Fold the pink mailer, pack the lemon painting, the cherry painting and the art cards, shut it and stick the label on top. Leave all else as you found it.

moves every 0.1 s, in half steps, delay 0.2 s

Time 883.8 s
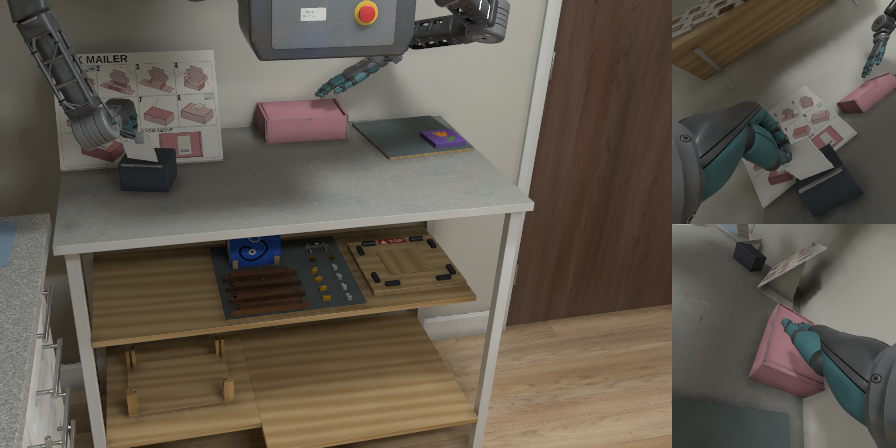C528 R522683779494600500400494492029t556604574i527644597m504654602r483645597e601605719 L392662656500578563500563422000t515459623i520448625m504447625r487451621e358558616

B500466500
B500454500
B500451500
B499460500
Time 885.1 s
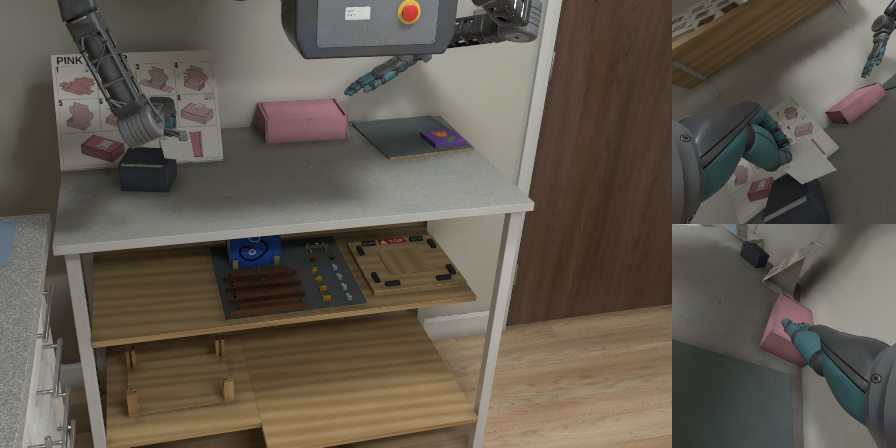C528 R544683785494600500400494492029t556604574i527644597m504654602r483645597e622605725 L413662662500578563500563422000t515459623i520448624m505447625r487451621e379559622

L564484600502486499500m500504498
L561484596500486500500
L564486594502486499500t500493498m500504497
L566486593503488500500t500492497i500506497
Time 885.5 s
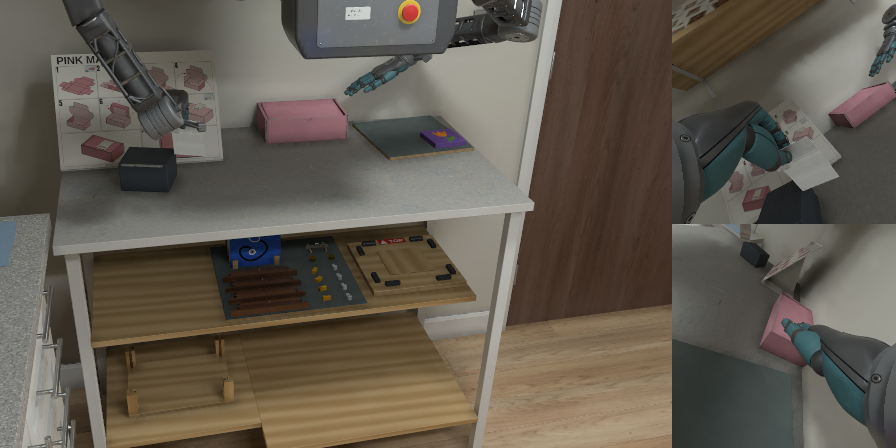C528 R544683785495600500400495492029t556604574i527644597m504654602r483645597e622605725 L422660676495578563506563423000t515459623i520448624m504448625r487451621e380563619

L568490592503490500500t500491497
L569490591503490500500i500507498
L573494588504490499500
L574496587506492501500
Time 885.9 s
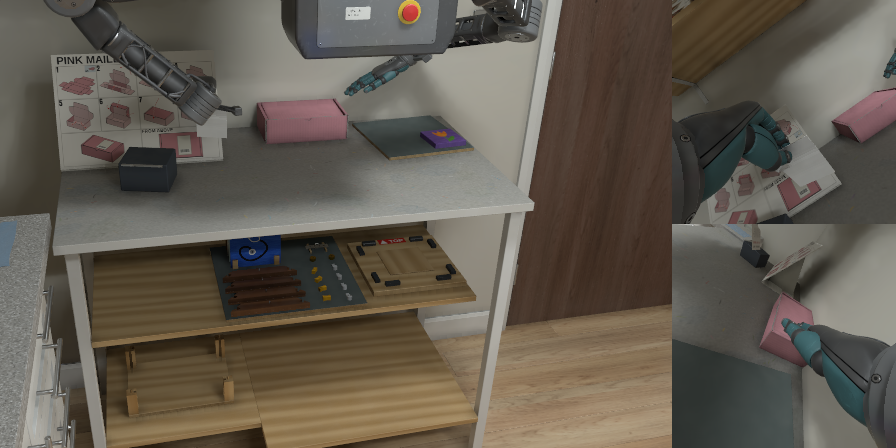C528 R544683785495600500400495492029t556604574i527644597m504654602r483645597e622605725 L435658695489577563512564424000t515458623i521448624m504448624r487451621e383581613

L575500584506494501500
L578500582507494502500
L579502581507494502500
L581502582508494501500t500493498i500505498
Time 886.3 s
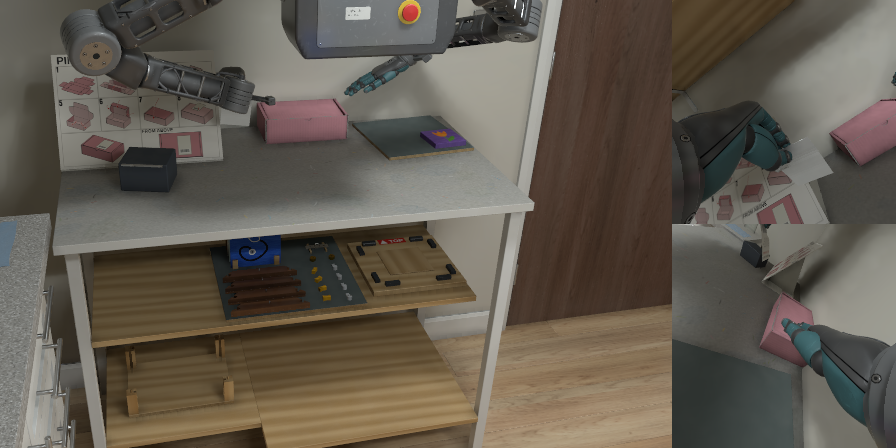C528 R544683785495600500400495492029t556604574i527644597m504654602r483645597e622605725 L449657713485575565516567427000t515459623i521448625m504448624r487451621e395609612

L578502582508496501500t500492497i500506497e586602553
L578502582508496501500t500493498i499505498e584586563
L575504584508498501500t500495498i499504498
L573504585508498501500m500503499
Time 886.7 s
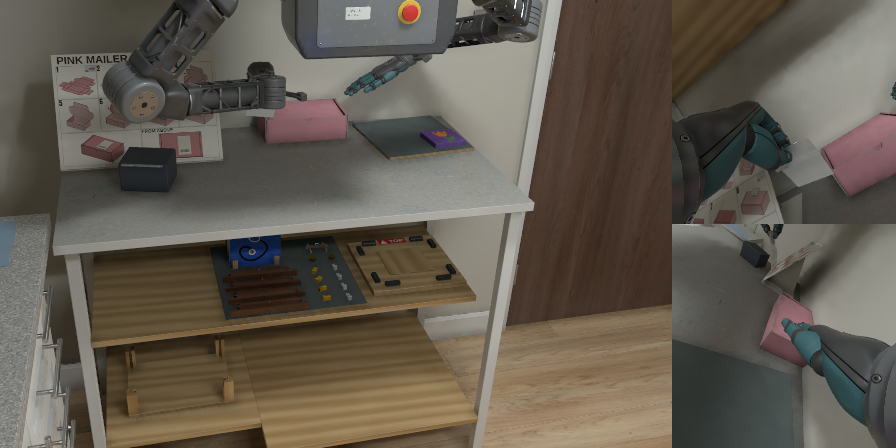C528 R544683785495600500400495492029t556604574i527644597m504654602r483645597e622605725 L465658729481571568518571432000t515459623i521448625m504448624r487451621e412631621

L567506590510500503500t500494498i500505498
L562506594511500502500t500492498i500506498
L557508597511502502500t500491497i500507497m500504498
L552510598511502502500e560514585
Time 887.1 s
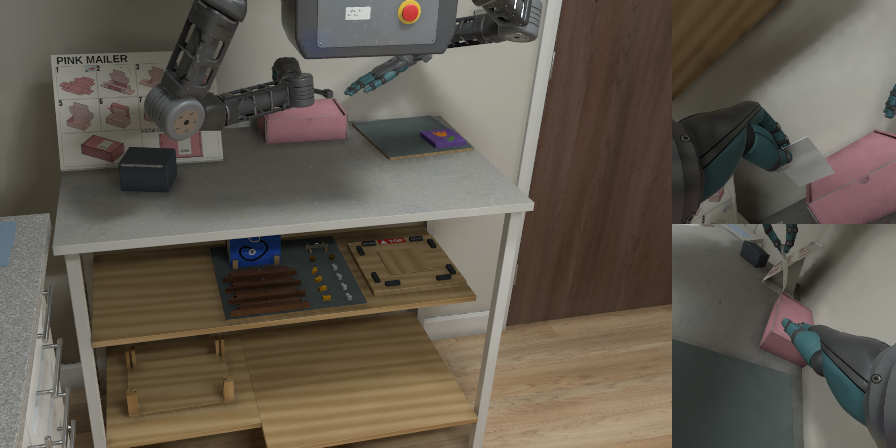C528 R544683785495600500400495492029t556604574i527644597m504654602r483645597e622605725 L479659747479566572518575436000t515459623i521448625m504448625r487451621e429641635

L548510599512502503500t500491497m500505498e555506588
L544508594512504503500
L530506560
L511502524
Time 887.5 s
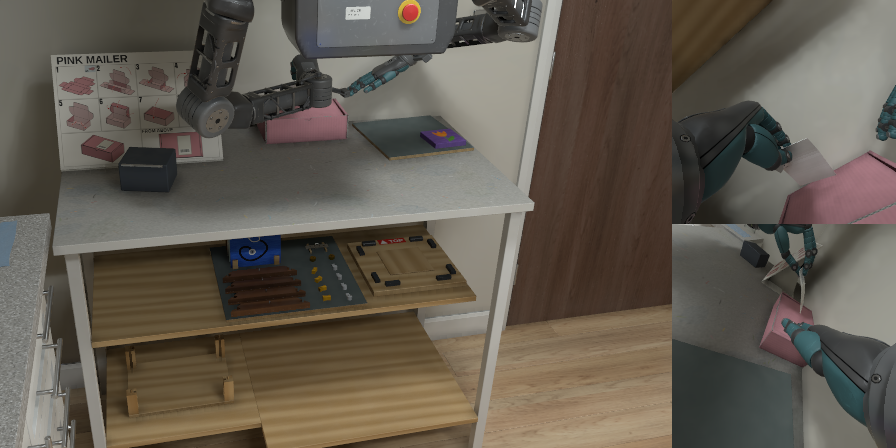C528 R544683785495600500400495492029t556604574i527644597m504654602r483645597e622605725 L490660767479559578516581443000t515458623i522448625m504448625r487451621e441643653

hold
L499500498500500500500t500495498i499505498m501503498
hold
hold
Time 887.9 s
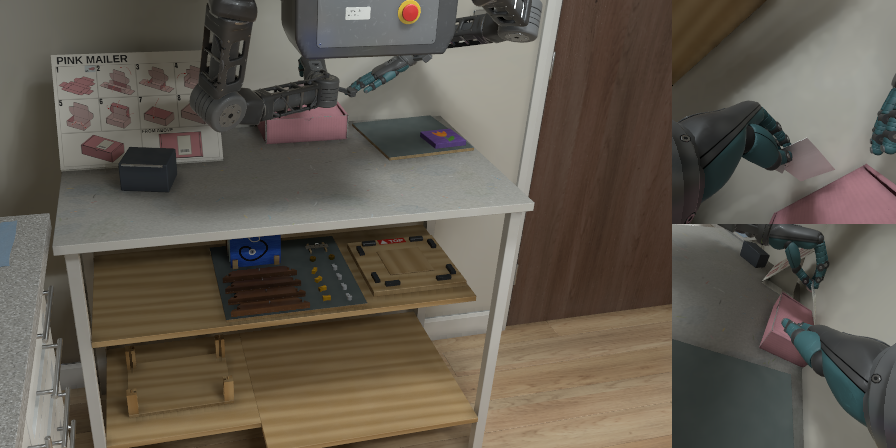C528 R544683785494600500400494492029t556604574i527644597m504654602r483645597e622605725 L492661773480557579514582444000t515458624i522448625m503448625r487451621e443643655

hold
hold
hold
L497500500
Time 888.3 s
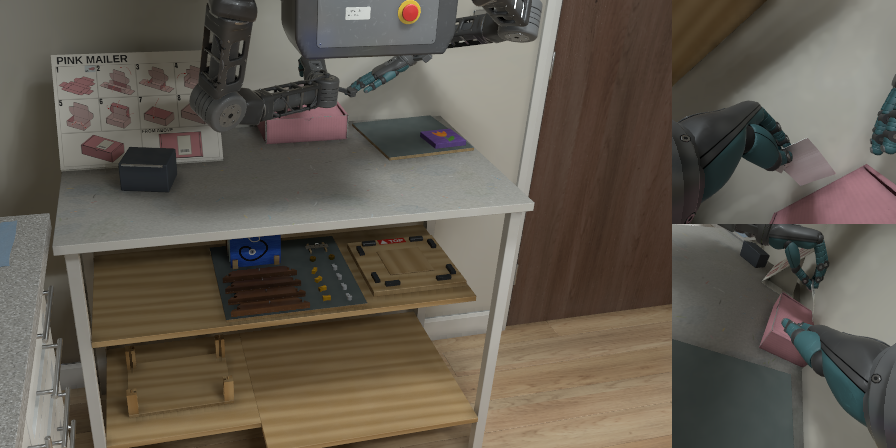C528 R544683785494600500400494492029t556604574i527644597m504654602r483645597e622605725 L492661773479557579514582445000t515459623i521448625m504448624r487451621e443643655

hold
hold
hold
R490488503496506488500 L501528512
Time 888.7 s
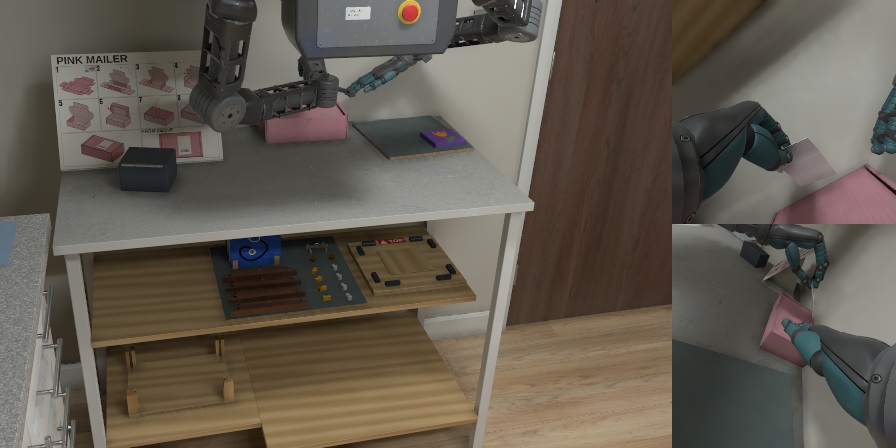C528 R544683785494600500400494492029t556604574i527644597m504654602r483645597e622605725 L492661773479557579514582444000t515459624i521448625m504448624r487451621e442643655

R480476507495512476500 L500554520500498500500
R471468511495516469500 L503560508497498500500
R472470509493516468500 L507548485
R467470509492516469500 L509540471493500498500
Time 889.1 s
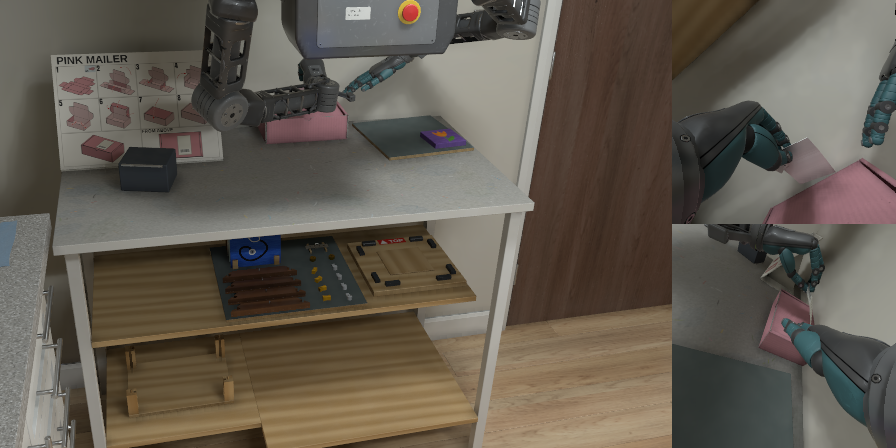C528 R542680786505600498400504497029t556604574i527644597m504654602r483645597e620602729 L492667775479557579515582445000t515459624i521448625m504448624r487451621e445643657

R467470512492516469500 L505534476490500497500
R465470513493516468500 L504530482488500497500
R460474510493514470500 L503528488488500497500
R438486501496510481500 L502518493
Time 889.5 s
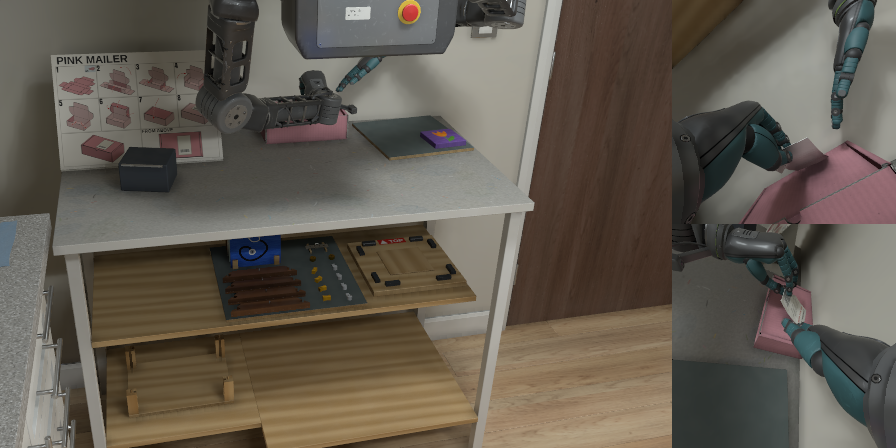C528 R536674787526596490404526507029t556604574i527644597m504654602r483645597e610598736 L494675771480562576516579441000t515459624i521448625m504448624r487451621e446644654

R419502488
R417526479e438512514
R435544483
R464552492
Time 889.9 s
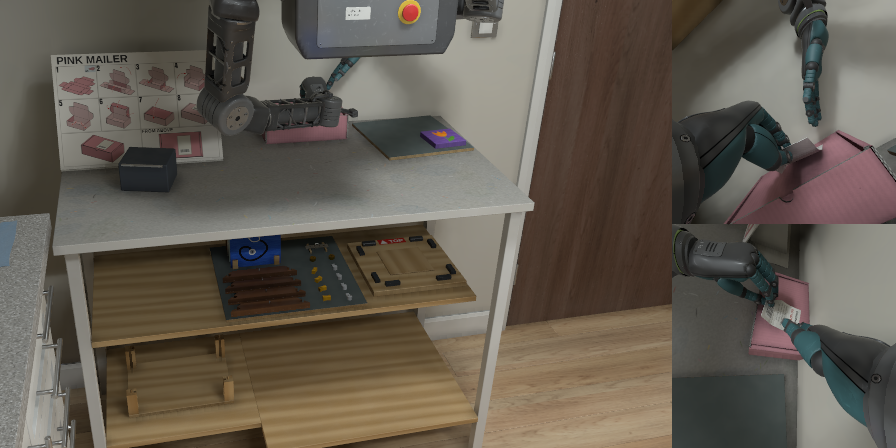C528 R523672786536592486408538512029t556604574i527644597m504654602r483645597e597599741 L494679769480565573517576437000t515459624i521448625m504448624r487451621e447644653

R483548497 Lt499496499i499504499m500502499
R497532500 Lt500499500i500501500m500501500
Lt500501500i500499500m500499500r500499500
Lt500503500i500497500m500496500r500496500
